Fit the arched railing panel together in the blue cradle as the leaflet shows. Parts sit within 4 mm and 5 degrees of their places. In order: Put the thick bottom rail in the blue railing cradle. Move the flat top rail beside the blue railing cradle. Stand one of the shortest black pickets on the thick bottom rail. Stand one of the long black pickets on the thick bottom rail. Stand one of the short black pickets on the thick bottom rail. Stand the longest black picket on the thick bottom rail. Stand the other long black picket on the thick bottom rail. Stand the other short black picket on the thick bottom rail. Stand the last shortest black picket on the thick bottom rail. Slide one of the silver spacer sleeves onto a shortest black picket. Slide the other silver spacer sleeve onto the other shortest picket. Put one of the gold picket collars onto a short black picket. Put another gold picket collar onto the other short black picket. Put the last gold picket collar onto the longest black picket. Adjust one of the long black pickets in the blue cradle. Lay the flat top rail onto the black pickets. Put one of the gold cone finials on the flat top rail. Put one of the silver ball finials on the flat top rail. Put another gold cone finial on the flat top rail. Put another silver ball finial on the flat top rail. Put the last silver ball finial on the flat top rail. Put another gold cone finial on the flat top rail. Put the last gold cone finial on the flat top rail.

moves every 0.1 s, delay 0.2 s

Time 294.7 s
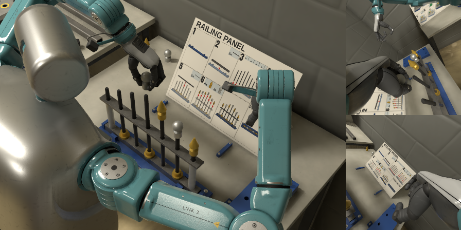C547 R548691432484598506544501590027t516518606i516576608m506544574e537685349 L481698467500600500409500541016t515469624i523439625m507438625e410661530

hold
hold
hold
hold
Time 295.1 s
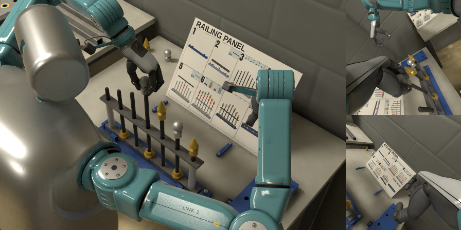C547 R548691432484598506544501590027t516518606i516576608m506544574e537685349 L480698464500600500410500543016t515469624i523439625m507438625e411661529

hold
L500500501
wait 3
L500502499502500498500t500489497i500505499m499507497
L500504498504500497500
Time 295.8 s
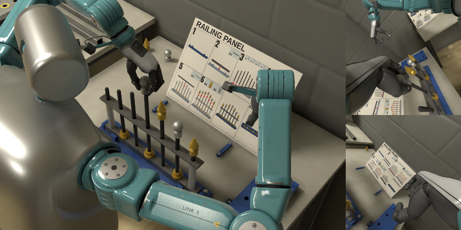C547 R548691432484598506544501590027t516518606i516576608m506544574e537685349 L480699464500600500410500543016t515469624i523439625m507438625e411661529

L500507498
L500509499501500499500
L500507500
L500503500
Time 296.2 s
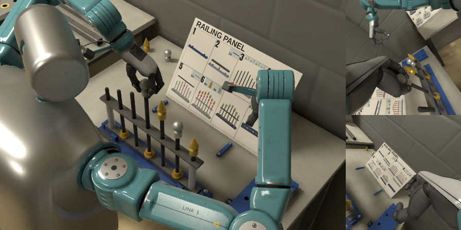C547 R548691432484598506544501590027t516518606i516576608m506544574e537685349 L481701464503600503410501543016t515469624i524440626m506438625e412661529

hold
hold
hold
L500503500499500500500
L500507501498500500500
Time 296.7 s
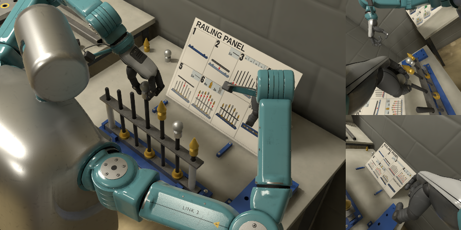C547 R548691432484598506544501590027t516518606i516576608m506544574e537685349 L481702464503600503410502543016t515469624i524440626m506438625e412662529

L500508501497500500500
L500507500497500501500
L500505500
L500502500499500500500e499500500
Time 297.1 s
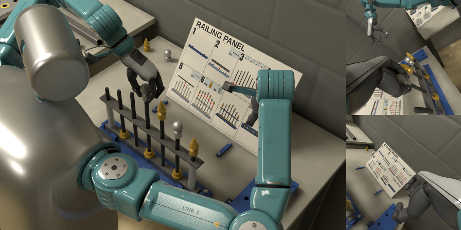C547 R548691432484598506544501590027t516518606i516576608m506544574e537685349 L481705464503600500410503543016t515469624i524440626m506438625e411664531

Le498498500
hold
hold
L500501500500499500500t500494499i499502499m500503499
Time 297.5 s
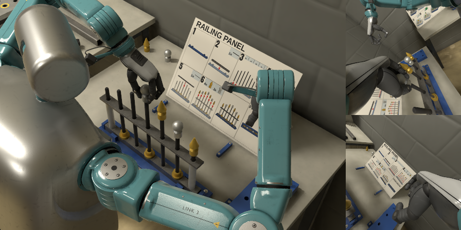C547 R548691432484598506544501590027t516518606i516576608m506544574e537685349 L481706464503600499410503543015t515469624i524440625m506438625e411664531

L500501500500498500500t500501500i500501500m500501500
L500501500500498500500i500499500m500499500
Lt500501500i500498500m500498500
Lt500501500i500497500m500497500
Lt500502500i500497500m500497500
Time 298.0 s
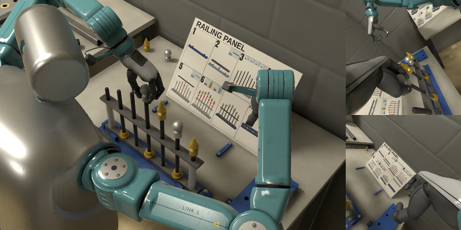C547 R548691432484598506544501590027t516518606i516576608m506544574e537685349 L481706464503600499409503541018t515471624i524439626m506437625e411664531

Lt500508500i500490500m500492500
Lt500506500
hold
hold
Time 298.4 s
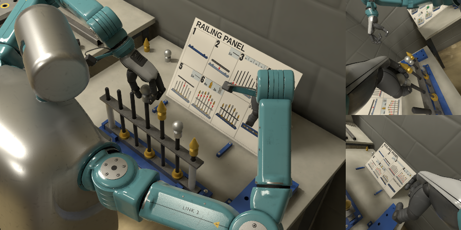C547 R548691432484598506544501590027t516518606i516576608m506544574e537685349 L481706464503600499409503541030t515476624i524432626m506431625e411664531

Lt501501500
L500497500i500499500m500499500
L500490500
L500482500t500501500
